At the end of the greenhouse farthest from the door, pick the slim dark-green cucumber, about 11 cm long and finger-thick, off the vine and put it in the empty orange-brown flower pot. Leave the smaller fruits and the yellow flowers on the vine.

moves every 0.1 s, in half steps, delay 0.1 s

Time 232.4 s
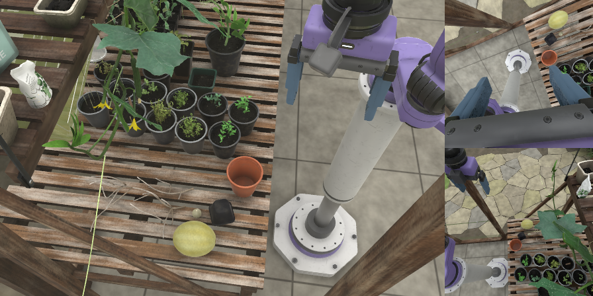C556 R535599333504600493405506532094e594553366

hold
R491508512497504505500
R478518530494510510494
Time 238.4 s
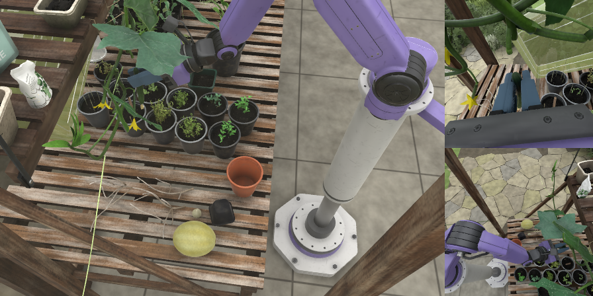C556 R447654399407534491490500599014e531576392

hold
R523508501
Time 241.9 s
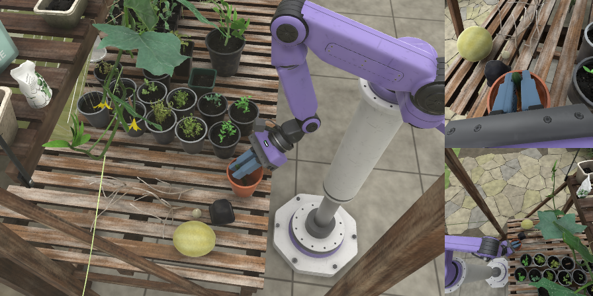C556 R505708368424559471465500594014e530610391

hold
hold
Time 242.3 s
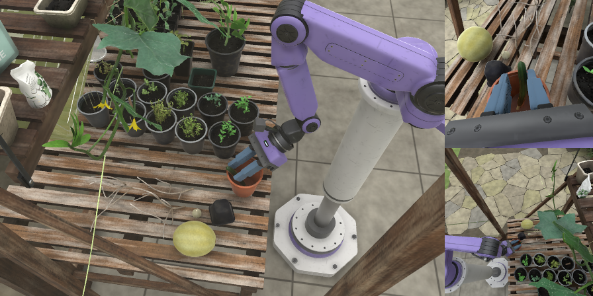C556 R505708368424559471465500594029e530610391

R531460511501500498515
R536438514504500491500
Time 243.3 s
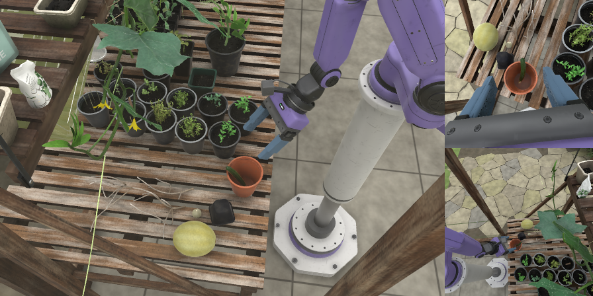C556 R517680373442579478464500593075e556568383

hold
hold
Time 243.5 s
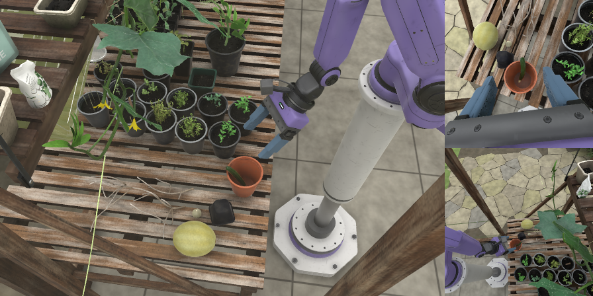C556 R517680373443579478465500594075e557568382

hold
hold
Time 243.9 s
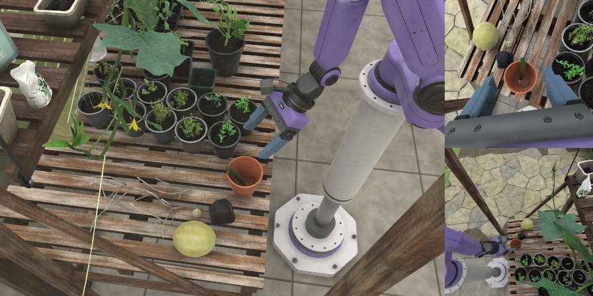C556 R517680373443579478465500593075e557568382

hold
hold
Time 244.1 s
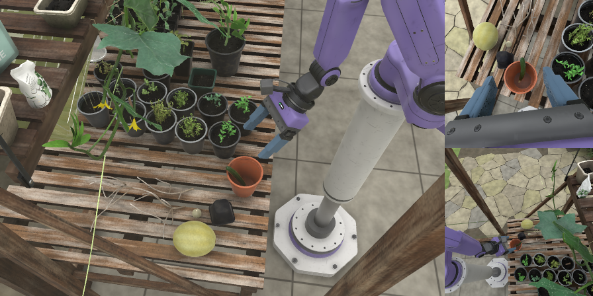C556 R517680373443579478465500593075e557568382

hold
hold
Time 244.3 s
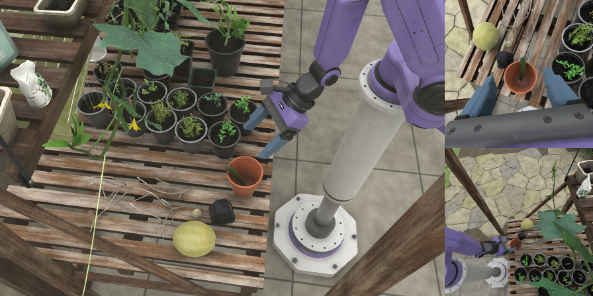C556 R517680373443579478465500593075e557568382

done
